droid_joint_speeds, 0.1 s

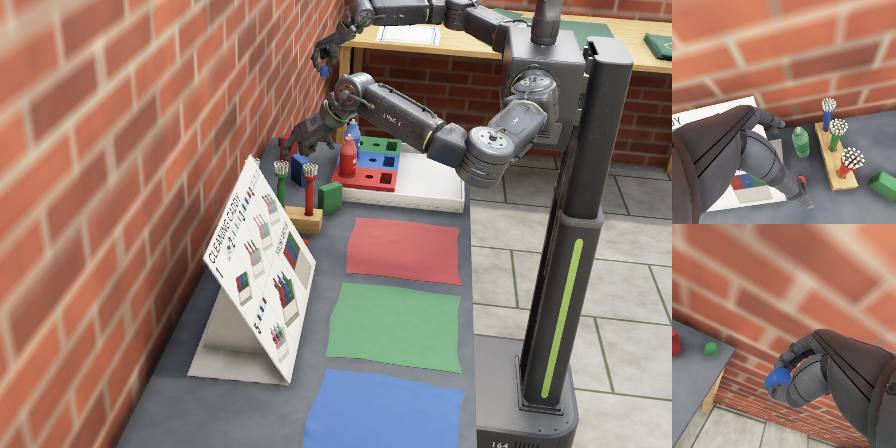R joints 94 61 -95 81 -100 52 -143, 635 -363 203, 3 17 -99, 99 -16 0, 20, tips 12 21 104, 19 53 106, 5 55 105, -8 36 47, -18 35 42. L joints 76 73 -61 99 82 -69 54, 554 348 262, 2 -43 -90, -94 -32 13, 81, tips 13 11 103, 20 -89 104, 5 -90 105, -8 -33 55, -18 -32 50. Torso joints 759. Base. Camera 292 1920 996, 11 -86 -50, -99 -15 4

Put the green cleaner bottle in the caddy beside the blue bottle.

[0.00, 0.00, 0.00, 0.00, 0.00, 0.00, 0.00, 0.94, 0.000, 0.000, 0.000, 0.000, 0.000, 0.000, 0.000, 0.000, 0.000, 0.000, 0.000, 0.000, 0.000, 0.000, 0.000, 0.36, -0.43, -0.31, -0.13, -0.35, -0.18, 0.09, 0.00, 0.000, 0.000, 0.000, 0.000, 0.000, 0.000, 0.000, 0.000, 0.000, 0.000, 0.000, 0.000, 0.000, 0.000, 0.000, 0.000, 0.000, 0.000, 0.00]
